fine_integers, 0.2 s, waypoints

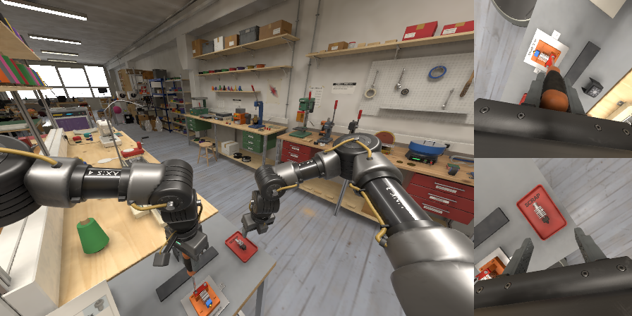R 541 -264 147, 31 0 -95, 0 -100 0, 70. L 462 -17 211, 0 0 -100, 78 62 0, 29. Base. Camera 136 -34 672, 85 -33 -40, -36 -93 0
54135,-26360,14661,30998,-52,4880,6978,46159,-1731,21135,-13655,-28274,-53,2893,0,0,0

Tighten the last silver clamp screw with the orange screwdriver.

54147,-26335,14670,30997,-52,4880,6978,46179,-1749,20719,-16068,-26977,-55,0,0,0,0
